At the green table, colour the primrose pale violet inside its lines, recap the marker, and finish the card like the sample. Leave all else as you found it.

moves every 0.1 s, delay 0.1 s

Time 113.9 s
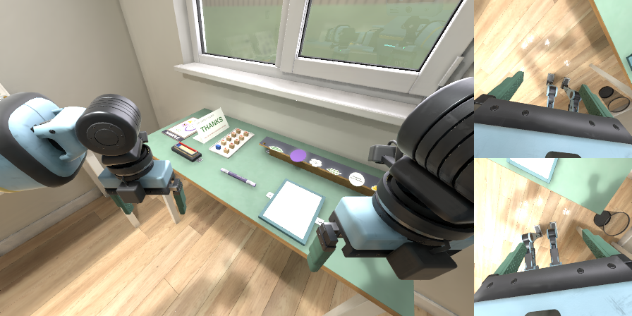C540 R544574275500600500600500500110e616545278 L456589306500600499600500500110e385543277

hold
B502502497
B506506488
B513511476
B519517464
B525522454
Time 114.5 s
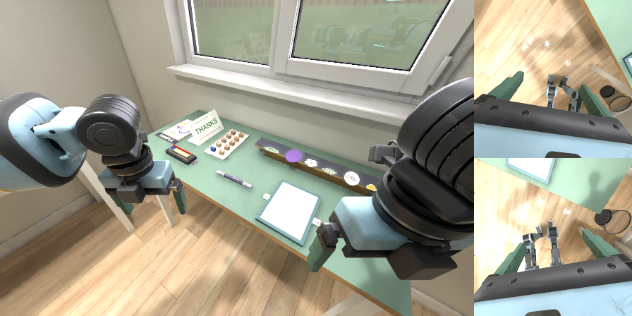C540 R544574275500600500600500500110e616545279 L456589306500600500600500500110e384543275

B530526446
B535529438
B538531432
B540533429
B540533428
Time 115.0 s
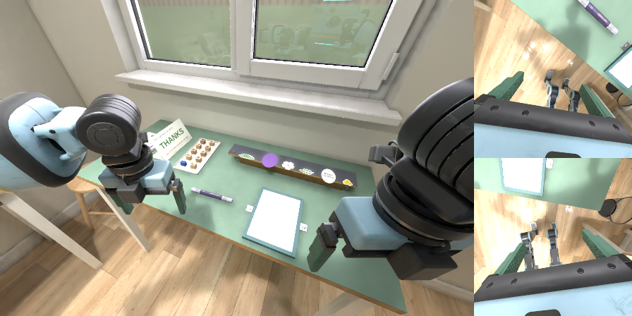C540 R544574275500600500600500500110e616545279 L456589306500600499600500500110e385543272

B539533429
B538532431
B535529436
B531526443
B527522451
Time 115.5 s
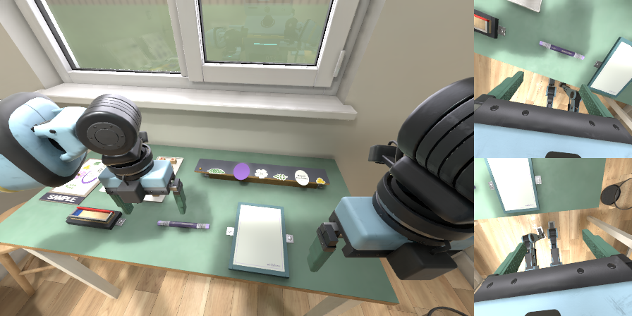C540 R544574275500600500600500500110e616545279 L456589306500600499600500500110e385543272

B521518461
B515513472
B508508484
hold
hold
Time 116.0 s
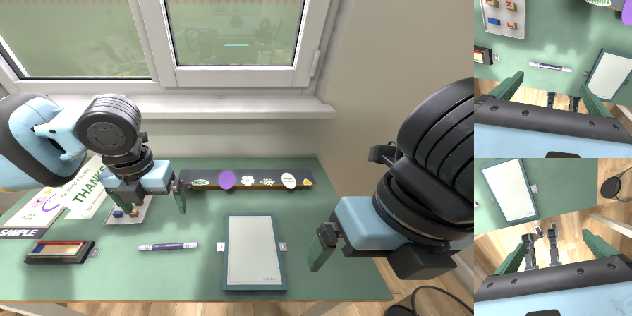C540 R544574275500600500600500500110e617545278 L456589306500600499600500500110e385543276

hold
hold
hold
L498504499500508500460
L496507498500516500460
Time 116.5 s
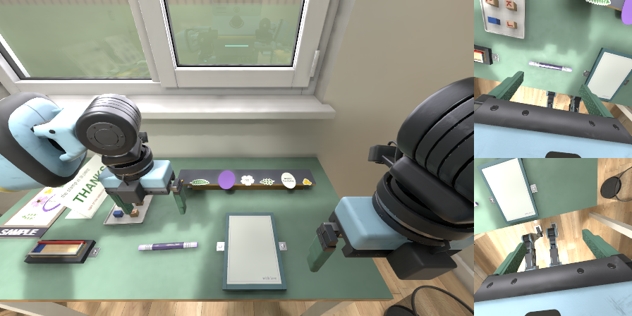C540 R544574275500600500600500500110e616545278 L456589306500600499600500499109e385543277

L493510497500523500460
L492512497500528500460
L492513497500530500461
L492513497500530500500
L492514496500530500500e493504493
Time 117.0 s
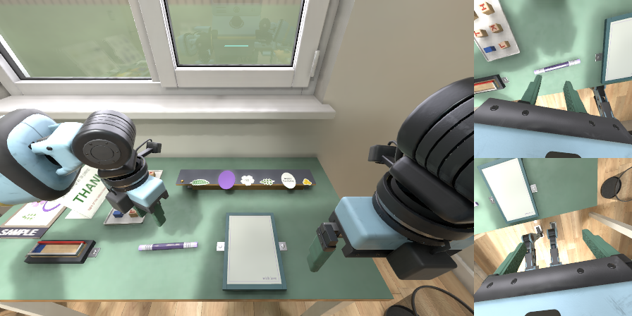C540 R544574275500600500600500500110e616545278 L452595304500600499588500453037e382547274

L491516496501530500500
L490516496501530500500
L490516496500531501500
L492516497500531501500
L494517498500530500500
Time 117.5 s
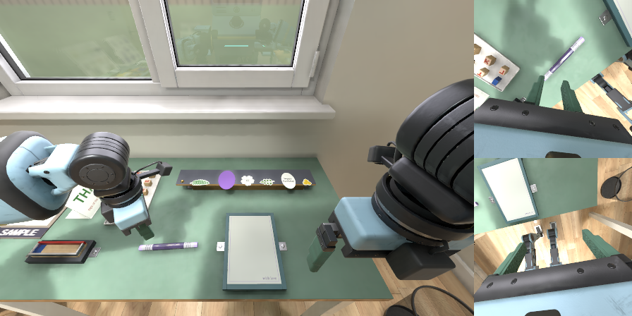C540 R544574275500600500600500500110e617545278 L447604302500600500548500413034e378551270

L495520498500528500500
L496522498500525500500e498505497
L498518499500517500500
L499510500500509500500
L500504500500504500500
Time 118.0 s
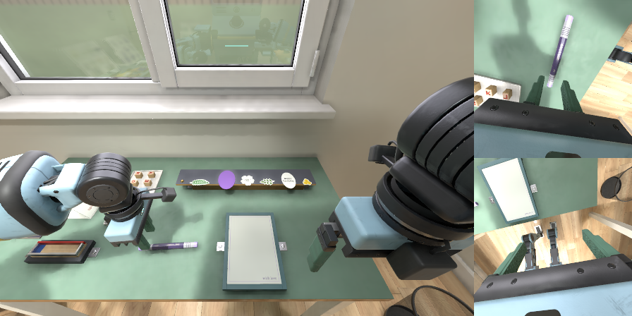C540 R544574275500600500600500500110e616545278 L445613302500600500508500400034e376554268

hold
hold
L487509499500501500493
L476518498500502500500
L480525498
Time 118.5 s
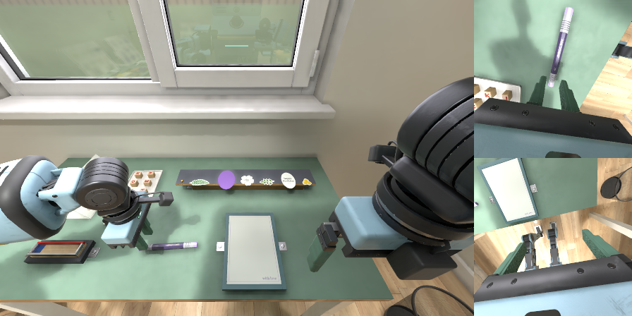C540 R544574275500600500600500500110e616545278 L441616301500600500505500400027e374555266

L492526499
L499520500
L500511500
L500505500
hold
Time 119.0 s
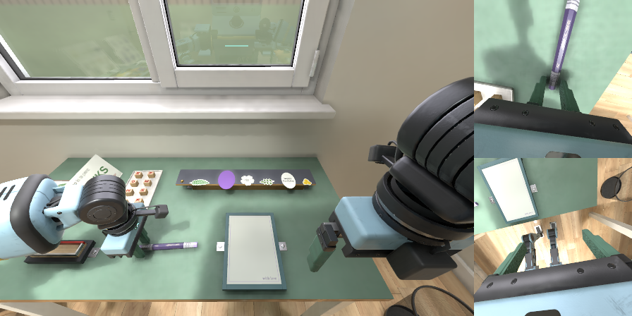C540 R544574275500600500600500500110e616545278 L438626301500600500504500400027e372559262

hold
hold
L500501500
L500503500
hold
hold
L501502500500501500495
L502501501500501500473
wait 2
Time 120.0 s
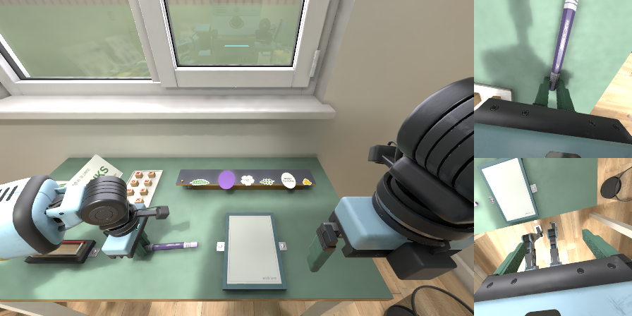C540 R544574275500600500600500500110e616545278 L438627301500600499503499400014e373559263

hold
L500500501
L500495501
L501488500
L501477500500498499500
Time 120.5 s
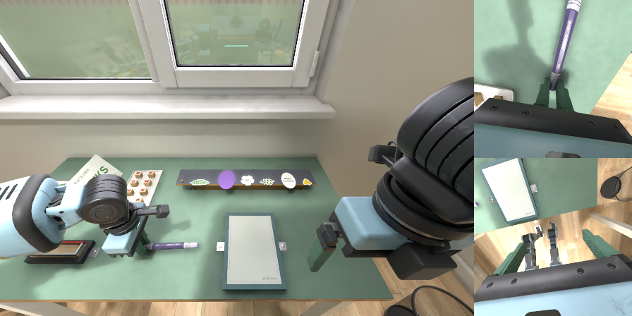C540 R544574275500600500600500500110e616545278 L438625301500600500503500400013e373559263

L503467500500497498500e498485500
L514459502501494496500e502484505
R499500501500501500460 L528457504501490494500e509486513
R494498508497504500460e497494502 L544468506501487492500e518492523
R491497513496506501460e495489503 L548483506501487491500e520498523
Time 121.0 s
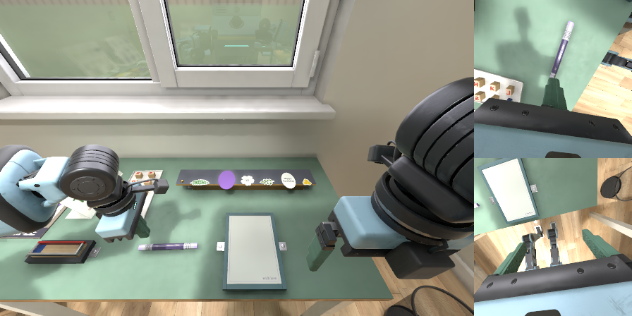C540 R544574275500600500600500499110e616545278 L447606303507600502515501401000e373553265

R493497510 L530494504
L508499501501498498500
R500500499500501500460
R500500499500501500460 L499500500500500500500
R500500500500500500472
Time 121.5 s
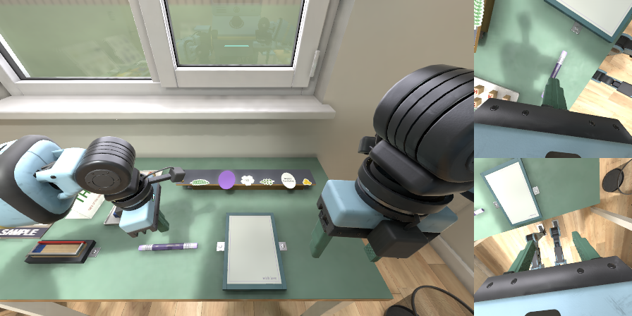C540 R541573278499600496600501493066e615542279 L457604304513599504524501403000e379552271

R500500501
hold
L498502500500501500527
L488510498500504503500
L477519496499507505500
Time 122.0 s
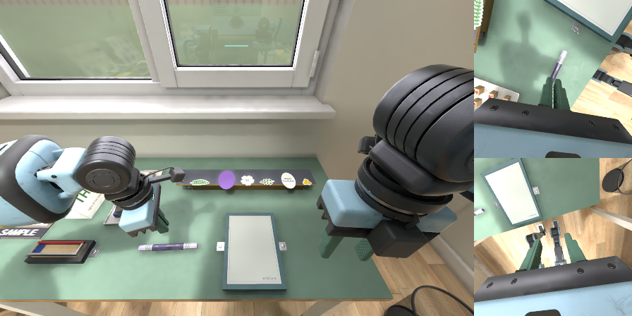C540 R541573278499600496600501494045e615542279 L456604304513599504523501403012e379552271

L471524495499509506500
L470524496499510506500
L472525496499510506500
L475526496499508506500
L484527498499505504500
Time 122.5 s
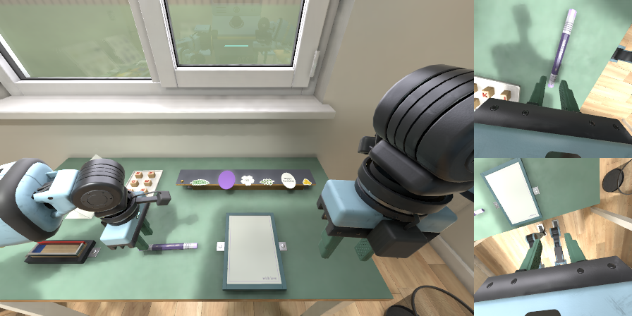C540 R541573278499600496600501494045e615542279 L442617301502600500506500400027e373556264

L494526500
L499519500
L500511500e501501501
R500500499
hold
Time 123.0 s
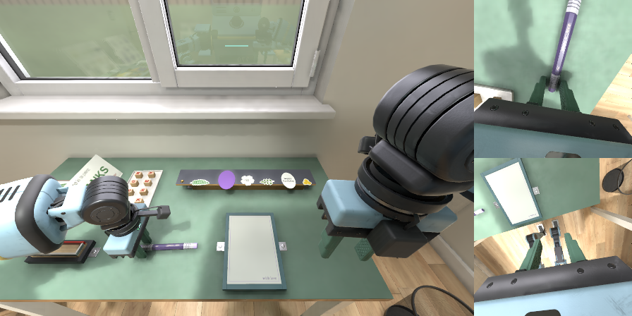C540 R541573278499600496600501494045e615542279 L439627301500600500503500400027e373559263

hold
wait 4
L500501500501500500495
L500501500501500500473
hold
hold
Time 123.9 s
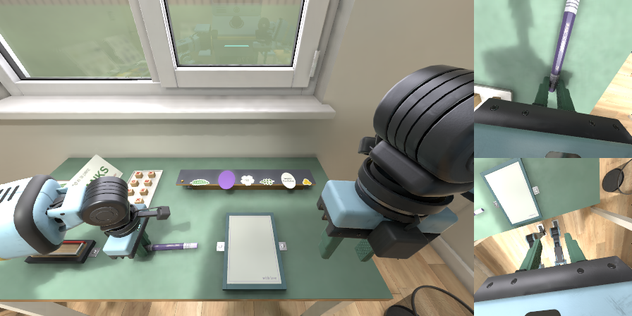C540 R541573278499600496600501494045e615542279 L439627301500600500503500400014e373559263

hold
L499500502
L499495501
L500487501
L501476500500498499500
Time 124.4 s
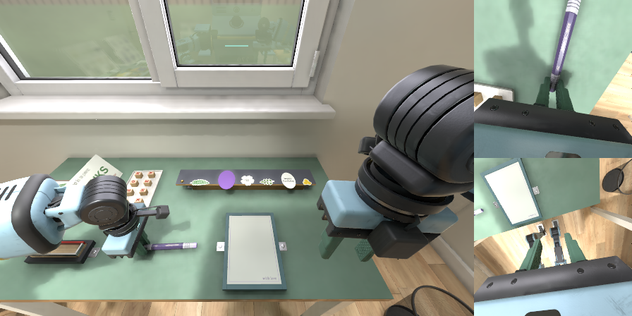C540 R541573278499600496600501494045e615542279 L439625301500600500503500400013e373559263

L503467500500497498500
L514460502500494496500
R499500501 L528458504500490494500
R495499508498504500500e496494502 L544468506501487492500e517491522
R489498516495508501500e493489505 L556481507502485490500e524496527
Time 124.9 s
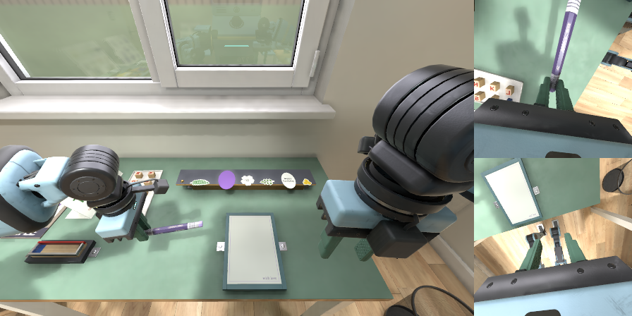C540 R541573279499600496600501493045e615542279 L447606302507600502515501401013e373553265

R481498525491515502500e487493509 L561489509503485489500e529501529
R475498532488521503500 L561491509503485489500e532503528
R471499537486524504500 L560491509504485490500e535503527
R469499539486525505500 L560490509504485490500e536504525
R469500539487524507500 L557491509505486490500e536504522
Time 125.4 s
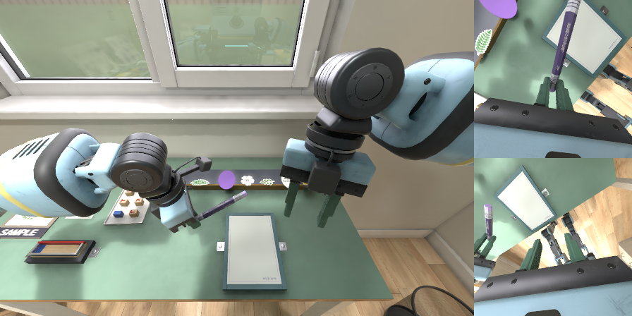C540 R529571294490597477592500460045e606540285 L479600307523597511542501409013e390553280

R468499540489524509500 L550492508505487492500e535501519
R469502538490525509500 L534494505503491494500
R471506535490524509500 L518497503502495496500
R477517527492519508500 L507499502
R484526519495514506500
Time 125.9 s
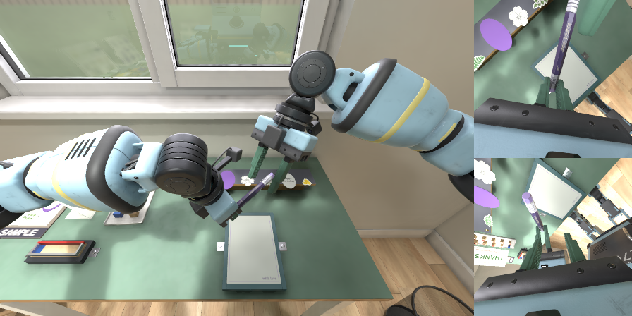C540 R513573314463587467566500425045e595545291 L498597310531593521557500418013e405554289

R492523509498508504500
R498514503 L500500500
R500506500500501501500
hold
hold
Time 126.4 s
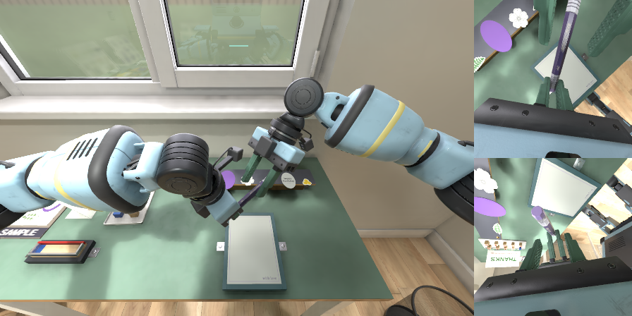C540 R510581318456584468558500418045e595552291 L498597310531593522557500418013e405554289

R500500500
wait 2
R499513501500500500487
R499524502
R499522502
R499512501
hold
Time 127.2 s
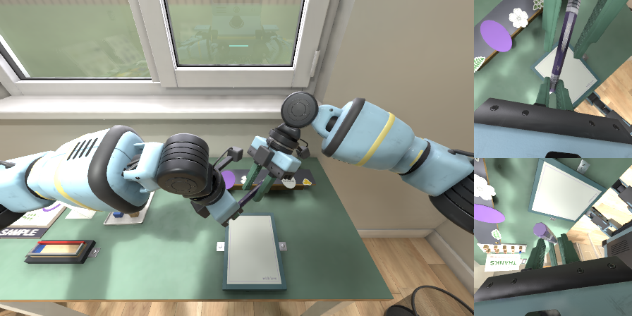C540 R509588319456584468558500418032e594555290 L498597310531593522557500418013e405554289

R500501500
R500500500500500500468
hold
hold
hold
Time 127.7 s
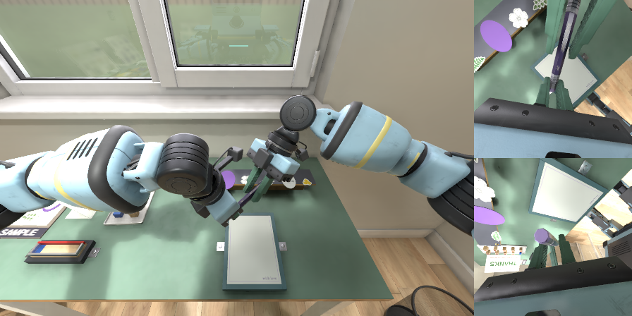C540 R509590319456584469558500418017e594556290 L498597310531593522557500418013e405554289

hold
hold
L496502497
L490505492
L477512483
L470515479
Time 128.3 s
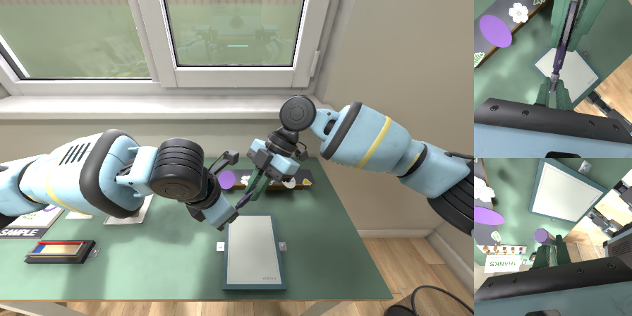C540 R509590319455584468558500418014e594556290 L495598308531593522557500418013e403554288

L478511485
R500500500 L492504494
hold
hold
hold
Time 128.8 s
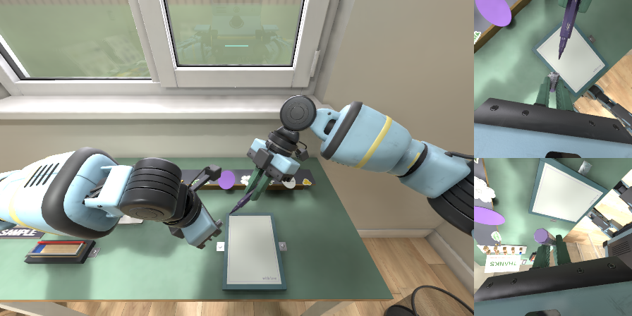C540 R509590319456584469558500418014e594556290 L488602302531593522557500418013e394557283

hold
R500500508505497495500
R501501516510493489500
R501500523514490484500
R501500528517488481500
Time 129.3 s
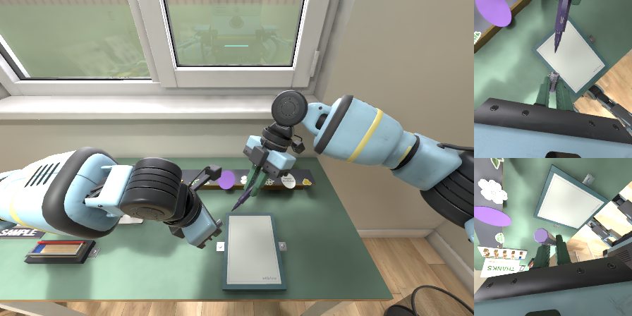C540 R510590323467591474563501422014e591553292 L488602302531593522557500418013e395557283

R501498531519488480500
R501498533520488481500
R500497534521488482500
R499497534522488483500
R499498530521488485500
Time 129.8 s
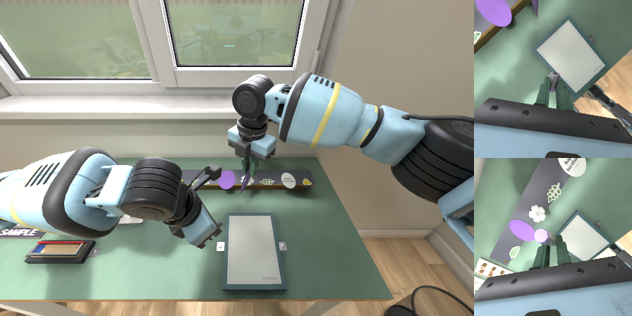C540 R510589340503600505579501439014e574542296 L488602302531593522557500418013e395557283

R500500524518489487500
R500503517513493491500
R499506509507497496500
R499505504
hold
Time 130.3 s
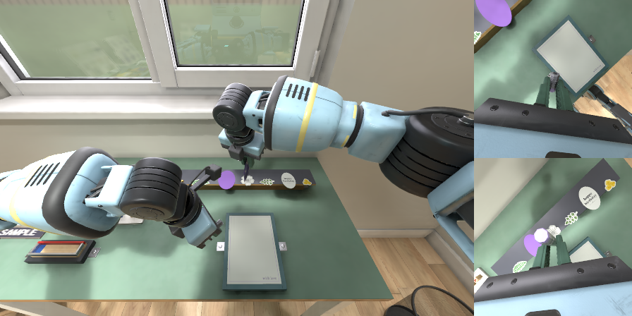C540 R510590350517594530586500450014e567539296 L488602302531593522557500418013e395557283

hold
R500501499
hold
hold
R505505504e502499500
R509510508
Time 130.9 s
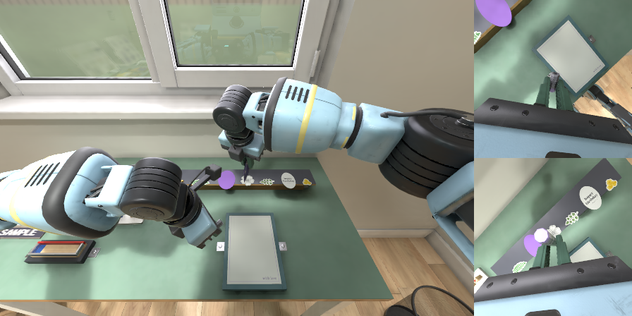C540 R510591350517594530586500450014e567539296 L488602302531593522557500418013e395557283

R508508507
R504505504
hold
hold
hold
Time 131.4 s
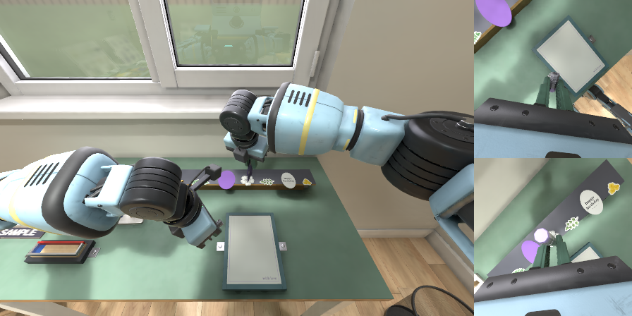C540 R512594352517594530586500450014e569540296 L488602302531593522557500418013e395557283

R502503502
R503506504
R502505503
R500502501
R500501500
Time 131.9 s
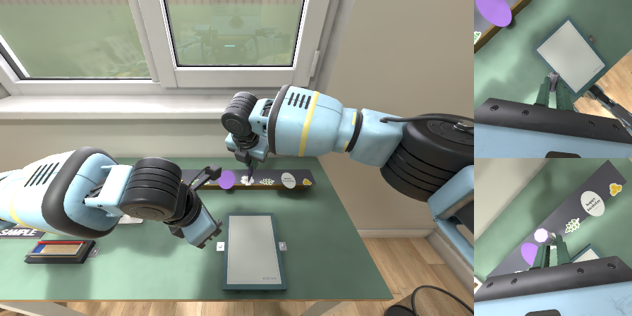C540 R513596353517594530586500450014e569541296 L488602302531593522557500418013e394557283

hold
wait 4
R499500503
R499500506
R501501502
R503501496
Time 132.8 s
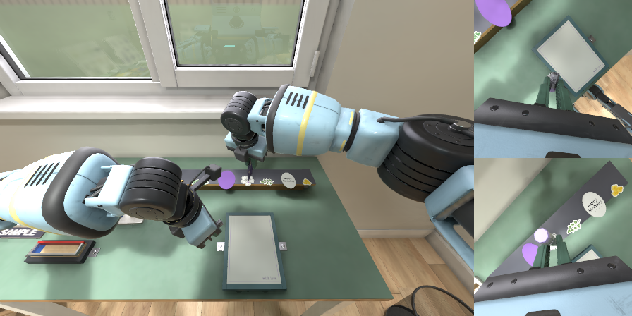C540 R513596355517594529586500450014e568541296 L488602302531593522557500418013e395557283

R504500494
R503500495
R501500496
R499500497
R498500499
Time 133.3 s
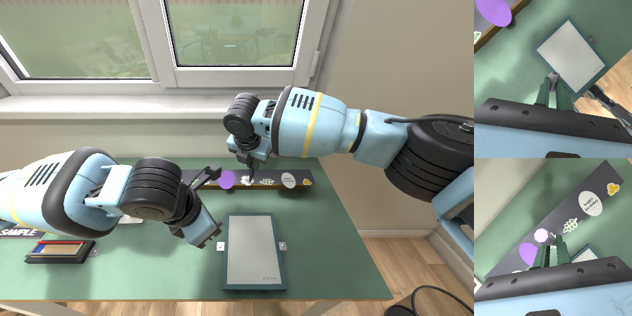C540 R514596352517594530586500450014e570541296 L488602302531593522557500418013e395557283

R497501501
R497501504
R497500505500499500500
R498500501
R499501496
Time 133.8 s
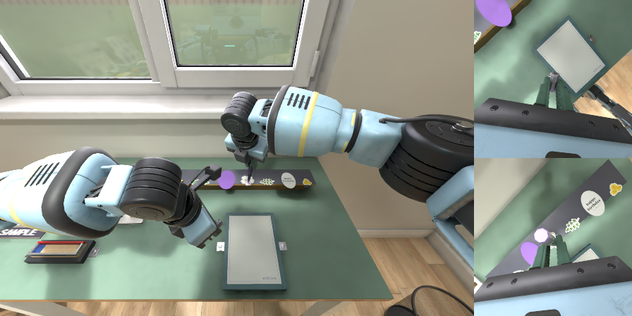C540 R513595353517594529587500450014e569541296 L488602302531593522557500418013e395557283

R499501495
R498500497
R497500500
R497500502
R499501503
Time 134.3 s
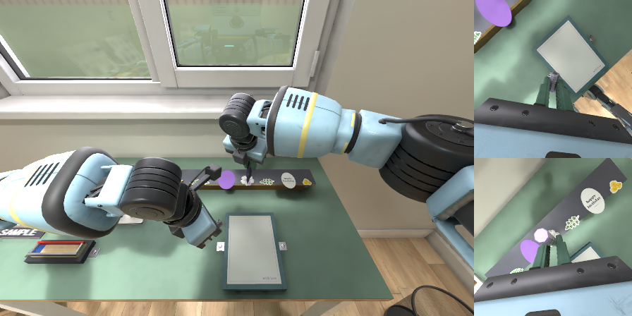C540 R512595352517594530587500450014e568541296 L488602302531593522557500418013e395557283

R501501505
R503500507
R503500508
R502498506
R501497502
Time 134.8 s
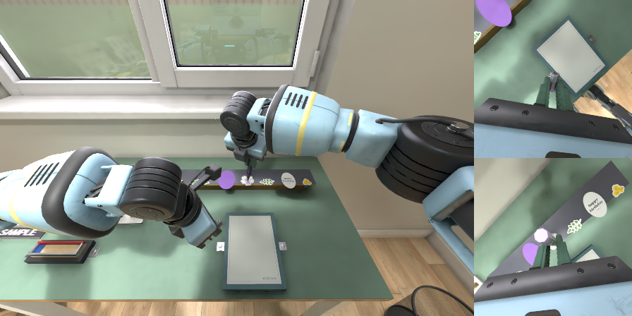C540 R513595355517594529587500450014e567542296 L488602302531593522557500418013e395557283

hold
R500499500
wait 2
R502500502
R504500503
R503502503
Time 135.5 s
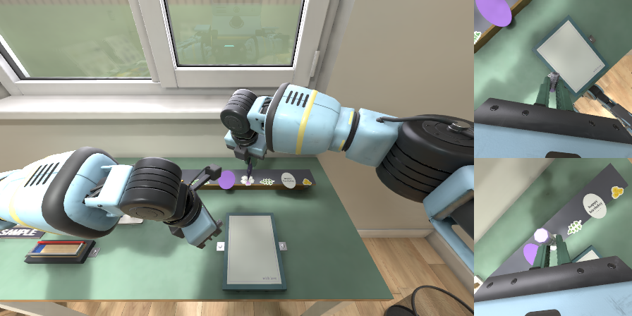C540 R513595356517594530587500450014e567541296 L488602302531593522557500418013e395557283

R502504501
R504503501e502497500
R507501502
R508501502
R506501501
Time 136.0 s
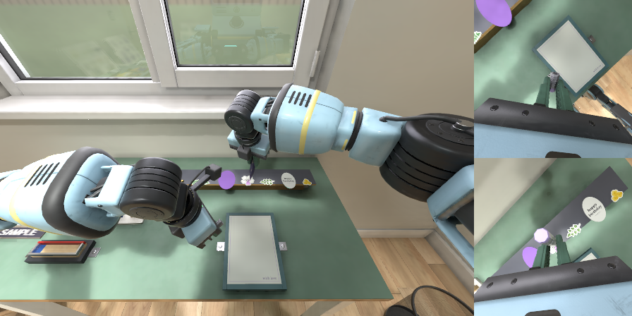C540 R515596357517594530587500450014e569541296 L488602303531593522557500418013e395557283

R503500500
R502500498
R501500497
R499501498
R496501499
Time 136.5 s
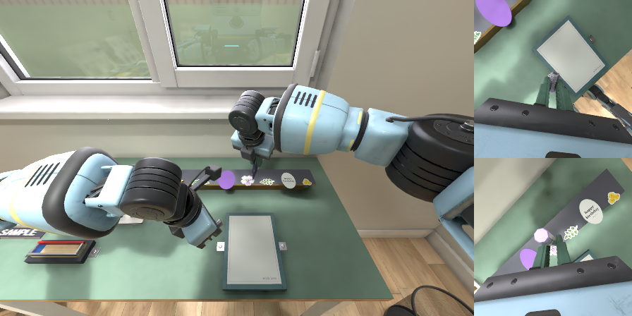C540 R517596356517594530587500450014e571541296 L488602302531593522557500418013e395557283

R494500499
R498500498
R503500498
R504501497
R502501497
